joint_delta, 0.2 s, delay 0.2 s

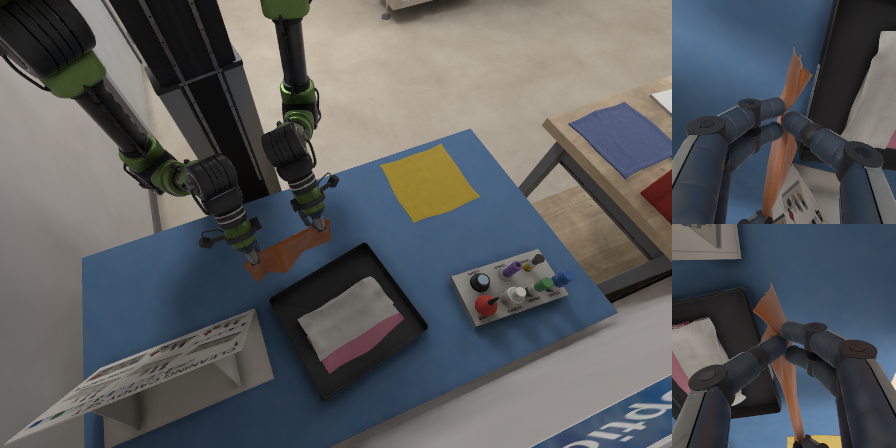R joints -27 -4 133 -19 -93 -156, 424 -86 1014, 0 0 -100, -100 7 0, 0, tips 0 -6 144, 12 6 146, -12 7 145. L joints -29 -3 132 -21 -94 -154, 424 79 1013, -1 -1 -100, 100 8 -1, 0, tips 0 8 143, 12 -8 145, -12 -7 145. Torso joints 688. Base. Camera 803 -47 1738, -42 21 -88, 50 87 -3

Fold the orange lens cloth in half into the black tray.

R504496504503502498501t500505498i500496499m500496499 L494501500495498503500t500498499i500502499m500503499 B516528515
